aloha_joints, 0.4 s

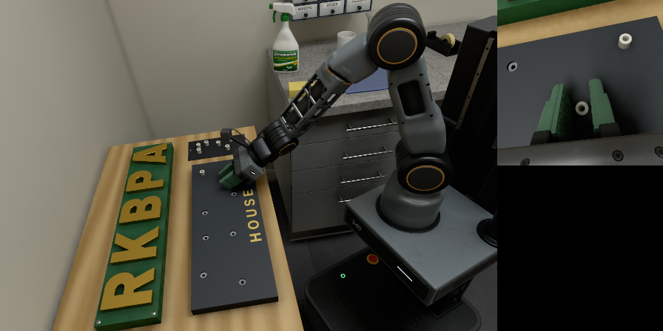R joints 41 14 131 -47 -23 -148, 452 -273 897, 75 -28 -60, -35 -94 0, 23. Torso joints 406. Base. Camera 654 380 1523, -29 -70 -65, -89 45 -9
[0.723, 0.246, 2.285, -0.821, -0.406, -2.591, 0.24, 0.406, 0.000, 0.000, 0.000]

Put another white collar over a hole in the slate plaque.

[0.736, 0.195, 2.269, -0.939, -0.361, -2.458, 0.24, 0.406, 0.000, 0.000, 0.000]
